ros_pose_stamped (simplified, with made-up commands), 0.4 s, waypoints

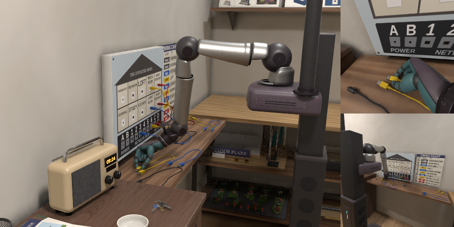R 575 172 16, 7 64 -76, 99 -12 0, 2, tips 15 35 124, 16 60 125, 6 44 66, -10 41 59, -21 40 53. Base. Camera -43 1598 624, 31 -92 -24, -95 -33 1
pose: {position: {x: 0.5753, y: 0.1722, z: 0.0157}, orientation: {x: -0.703, y: -0.622, z: -0.256, w: 0.229}}
gripper: {position: 0.0024}
thumb: {thumb_x: 0.0151, thumb_y: 0.0345, thumb_z: 0.1244}
index: {index_x: 0.0160, index_y: 0.0599, index_z: 0.1254}
middle: {middle_x: 0.0063, middle_y: 0.0439, middle_z: 0.0660}
ring: {ring_x: -0.0096, ring_y: 0.0410, ring_z: 0.0591}
little: {little_x: -0.0214, little_y: 0.0404, little_z: 0.0532}
base: {forward: 0.0000, left: 0.0000, turn_left: 0.000}

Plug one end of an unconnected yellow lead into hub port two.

pose: {position: {x: 0.5691, y: 0.1717, z: 0.0478}, orientation: {x: -0.727, y: -0.599, z: -0.259, w: 0.213}}
gripper: {position: 0.0000}
thumb: {thumb_x: 0.0160, thumb_y: 0.0487, thumb_z: 0.1195}
index: {index_x: 0.0180, index_y: 0.0458, index_z: 0.1203}
middle: {middle_x: 0.0064, middle_y: 0.0448, middle_z: 0.0628}
ring: {ring_x: -0.0104, ring_y: 0.0422, ring_z: 0.0567}
little: {little_x: -0.0214, little_y: 0.0414, little_z: 0.0517}
